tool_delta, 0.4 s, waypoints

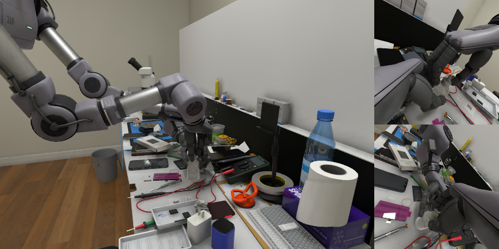R 20 292 657, 0 100 0, 28 0 96, 31, tips 15 24 124, 23 70 126, 5 70 125, -11 40 66, -27 37 59. L 20 328 663, -12 49 -86, -99 1 14, 31, tips 17 -23 124, 23 -70 125, 5 -68 125, -12 -42 56, -28 -40 51. Base. Camera 378, 0 28 96, 100 1 0

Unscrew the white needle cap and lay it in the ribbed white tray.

R503496501t500500500i500500500r500500499l500500499 L493505504499499499485t504454478i498526491m500524489r500500500l500500500
